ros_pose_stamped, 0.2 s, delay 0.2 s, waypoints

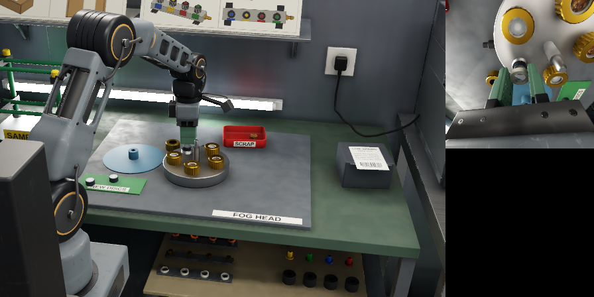R 532 -163 88, 0 -1 -100, -99 -13 0, 27. Base. Camera -670 -404 698, 88 11 -47, 14 -99 3
pose: {position: {x: 0.5322, y: -0.1630, z: 0.0877}, orientation: {x: 0.753, y: -0.658, z: 0.003, w: 0.002}}
gripper: {position: 0.0266}
base: {forward: 0.0000, left: 0.0000, turn_left: 0.000}

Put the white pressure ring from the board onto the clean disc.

pose: {position: {x: 0.5321, y: -0.1597, z: 0.0828}, orientation: {x: 0.753, y: -0.658, z: 0.001, w: 0.000}}
gripper: {position: 0.0214}
base: {forward: 0.0000, left: 0.0000, turn_left: 0.001}
